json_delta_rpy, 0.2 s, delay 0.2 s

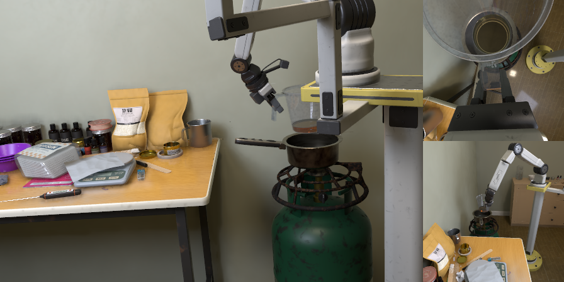R 450 -315 866, -35 -44 -83, -78 62 0, 22. Camera -294 1099 1247, 56 -78 -28, -83 -55 -9

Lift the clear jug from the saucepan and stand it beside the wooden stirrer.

{"arm": {"position": {"x": 19.9, "y": 36.9, "z": 1.3}, "rotation": {"roll": 0.2, "pitch": -0.2, "yaw": 6.1}, "grip": 0.00}}
